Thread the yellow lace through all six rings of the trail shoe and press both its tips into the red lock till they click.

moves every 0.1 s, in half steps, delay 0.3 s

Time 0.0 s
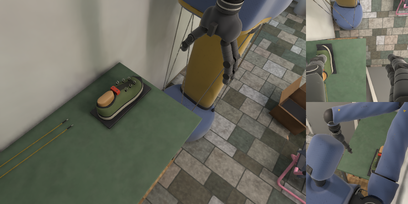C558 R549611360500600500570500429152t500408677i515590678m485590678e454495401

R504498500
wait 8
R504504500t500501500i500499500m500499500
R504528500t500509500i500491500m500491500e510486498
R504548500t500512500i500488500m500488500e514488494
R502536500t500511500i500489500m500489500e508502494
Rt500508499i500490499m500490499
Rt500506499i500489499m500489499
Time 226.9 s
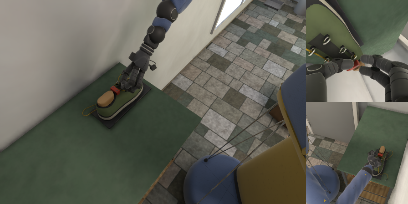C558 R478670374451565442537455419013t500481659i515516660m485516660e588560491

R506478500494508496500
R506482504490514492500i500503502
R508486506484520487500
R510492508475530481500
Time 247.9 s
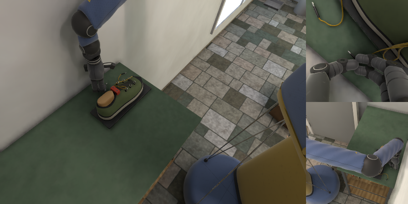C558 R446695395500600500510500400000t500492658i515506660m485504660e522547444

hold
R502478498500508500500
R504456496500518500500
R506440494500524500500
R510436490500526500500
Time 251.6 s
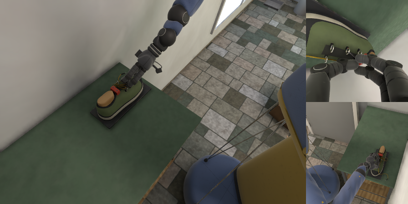C558 R479669380435563457502444417000t500492658i515505660m485504660e593559492

R504498498502500500500
hold
hold
R502498498498486496500
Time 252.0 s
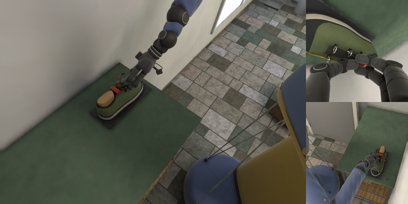C558 R480671380436568464502455411000t500492658i515505660m485504660e589557491

R502500496496470492500
R504500498496464494500
R506502502496466500500
R510502506496468506500
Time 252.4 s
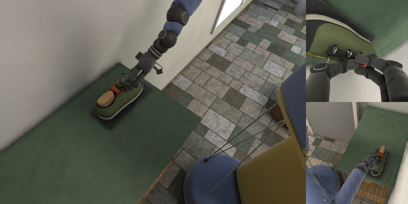C558 R480671380438569461505455411000t500492658i515505660m485504660e589557491

R512502508496470512500
R510502506496480510500
hold
hold
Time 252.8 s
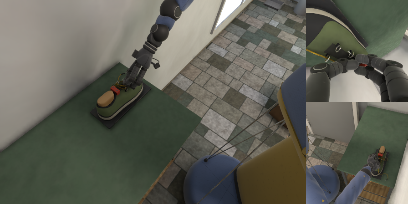C558 R481671380450567445527452417000t500492658i515506660m485504660e591556492

hold
hold
R504498500
hold
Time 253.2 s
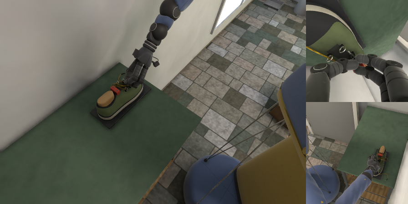C558 R482672381453564439536452420000t500492658i515506660m485504660e593557492

hold
hold
Rt500501499i500498499m500499499
Rt500497499i500503499m500504499
